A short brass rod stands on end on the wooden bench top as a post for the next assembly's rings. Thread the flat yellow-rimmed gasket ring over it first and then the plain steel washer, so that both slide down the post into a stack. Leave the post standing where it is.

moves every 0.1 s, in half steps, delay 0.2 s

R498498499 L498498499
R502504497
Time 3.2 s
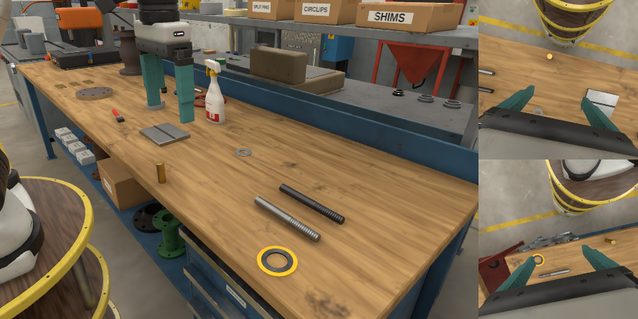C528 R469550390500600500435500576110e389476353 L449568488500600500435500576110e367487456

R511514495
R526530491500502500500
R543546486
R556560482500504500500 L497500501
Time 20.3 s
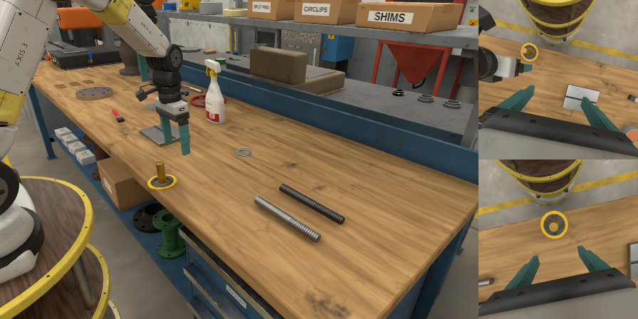C528 R457607475504600504433500574086e421493408 L430567509500600500435500576110e358485461

R580512564506498492500
R577516564504498493497
R577522564507496493500
R578524563507496493500
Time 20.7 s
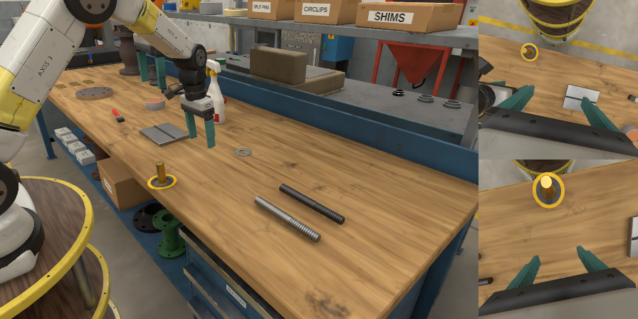C528 R475609490508599507431500573083e430504418 L430567509500600500435500576110e358485461

R577526562507496493500
R575530561506496495500
R572528558506498495500
R562526552506498495500
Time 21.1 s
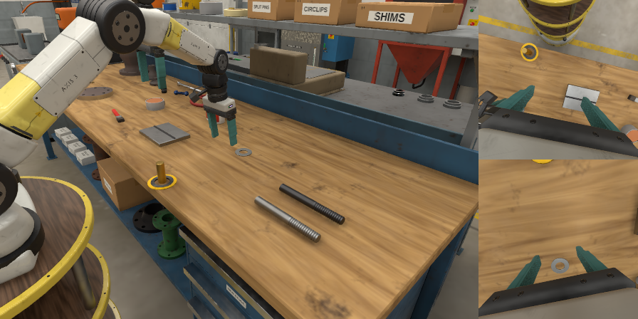C528 R492615504511599511429500571084e439521428 L430567509500600500435500576110e358485461

R546518536504498493500
R529512522503498495500
R512504511
hold
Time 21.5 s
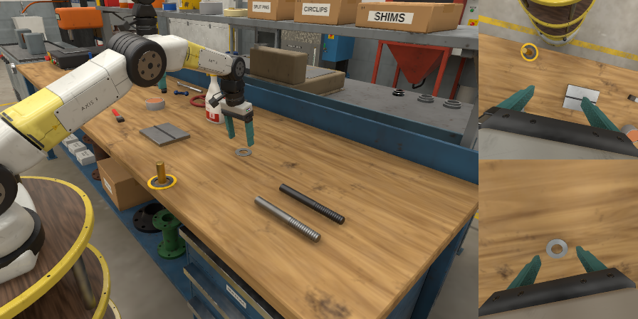C528 R504620514514598514428500569084e443537435 L430567509500600500435500576110e358485460

hold
hold
hold
R498508499
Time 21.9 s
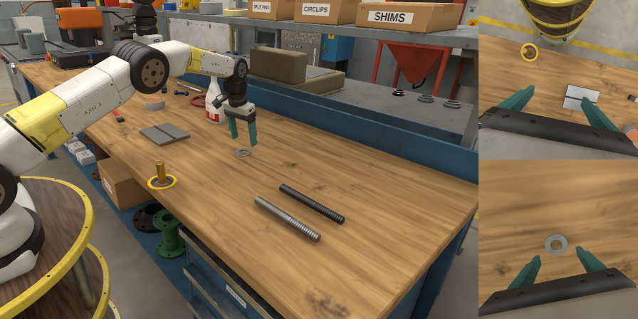C528 R505621515514598515428500569084e443537435 L430567509500600500435500576110e358485460

R501520498
R504532498
R503538499
R501534498
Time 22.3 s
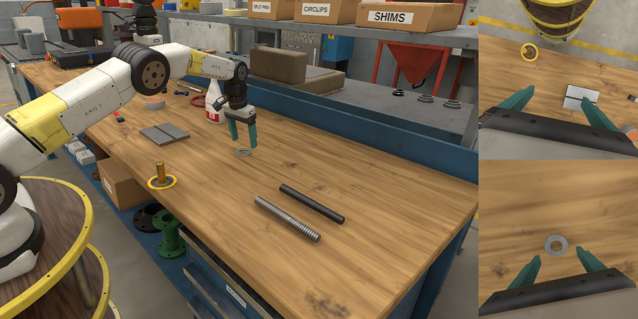C528 R506625515514598515428500569084e444540436 L430567509500600500435500576110e358485461

R499522497
R498512496
R498506499
R499502497
